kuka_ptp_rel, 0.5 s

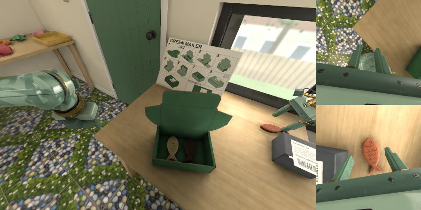R joints 95 69 -99 54 145 -93 -70, 509 -554 66, 7 33 -94, 98 -21 0, 74. L joints 116 60 -108 131 108 -92 100, 438 240 137, 21 0 -98, 1 -100 1, 30. Torso joints 250. Base. Head 0 46. Camera 184 0 506, 70 0 -72, 0 -100 0

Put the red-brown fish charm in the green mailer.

R: PTP_REL {A1 -7.41, A2 -4.29, A3 1.63, A4 -7.40, A5 1.36, A6 4.73, A7 -7.34}
L: PTP_REL {A1 -0.01, A2 0.06, A3 0.00, A4 0.02, A5 -0.02, A6 0.02, A7 -0.04}
